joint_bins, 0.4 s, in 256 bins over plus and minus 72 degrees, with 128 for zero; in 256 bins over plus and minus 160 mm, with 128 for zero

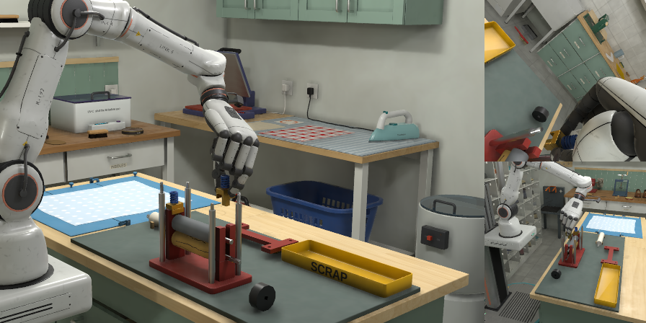R joints -3 16 97 -68 103 64, 537 -108 248, -28 0 -96, 0 -100 -1, 7, tips 22 47 176, 22 88 178, 10 62 91, -14 59 81, -31 59 73. Torso joints 578. Base. Camera -561 -1324 660, 67 71 -21, 73 -68 1

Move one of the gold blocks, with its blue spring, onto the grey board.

128 132 112 121 143 113 0 128 128 128 128 128 128 128 129 127 128 129 127 128 128 128 128 128 128 128
